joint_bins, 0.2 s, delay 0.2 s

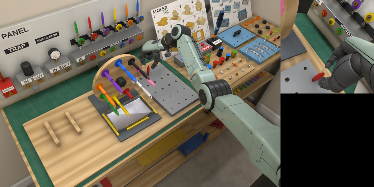R joints 98 66 36 29 -74 -48, 86 -816 912, 4 -5 -100, 63 -77 6, 16, tips 19 32 149, 20 81 150, 8 52 89, -14 48 80. Torso joints 513. Base. Camera 517 27 1732, -28 -61 -74, -92 39 3

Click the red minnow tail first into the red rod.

128 125 125 129 133 125 16 128 132 128 128 125 128 128 128 128 128 128 128 128 128 128 128
